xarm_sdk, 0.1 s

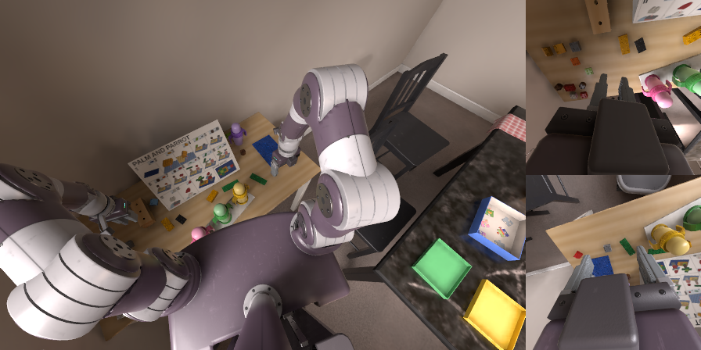R 347 -226 257, 1 1 -100, -25 97 1, 80. L 329 382 245, 0 -1 -100, 0 -100 1, 24. Base. Camera 2 -21 936, 44 -15 -89, -32 -95 0
right.set_servo_cartesian([347.0, -226.4, 257.4, 179.6, 0.7, -165.2])
right.set_gripper_position(728)
left.set_servo_cartesian([329.3, 381.8, 245.3, 179.6, 0.2, -0.1])
left.set_gripper_position(213)
base.move(0.0, 0.0, 0.0)

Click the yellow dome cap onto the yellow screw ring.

right.set_servo_cartesian([347.0, -232.1, 258.7, 180.3, 0.3, -165.8])
left.set_servo_cartesian([329.5, 382.1, 244.9, 179.6, 0.2, -0.1])
base.move(-0.1, 0.1, 0.0)
